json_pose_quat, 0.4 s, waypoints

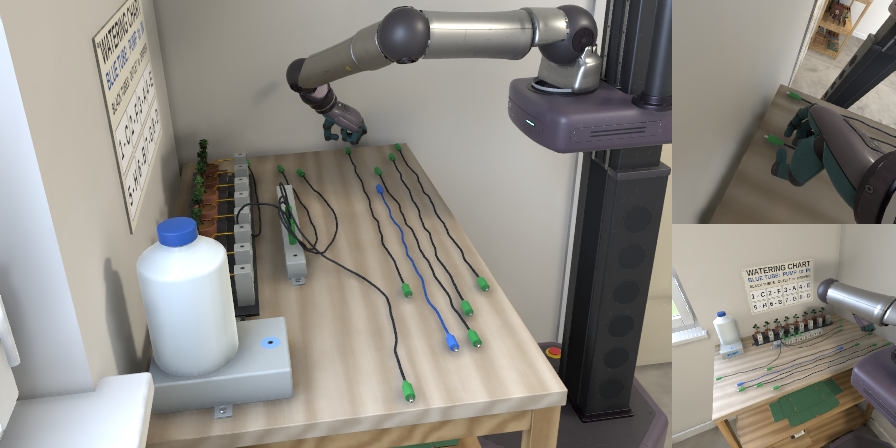R 482 -297 898, 9 -37 -92, -99 0 -10, 11, tips 18 28 106, 17 66 108, 6 43 74, -10 40 66, -21 39 59. Base. Camera 682 1354 1493, -9 -89 -44, -99 13 -5
{"arm": {"position": [0.482, -0.297, 0.898], "rotation": [0.099, 0.685, -0.702, 0.170], "gripper": 0.011, "thumb": [0.018, 0.028, 0.106], "index": [0.017, 0.066, 0.108], "middle": [0.006, 0.043, 0.074], "ring": [-0.010, 0.040, 0.066], "little": [-0.021, 0.039, 0.059]}, "base": [0.000, 0.000, 0.000]}

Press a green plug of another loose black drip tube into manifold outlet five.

{"arm": {"position": [0.482, -0.300, 0.896], "rotation": [0.100, 0.686, -0.700, 0.172], "ring": [-0.010, 0.041, 0.065], "little": [-0.021, 0.039, 0.060]}}
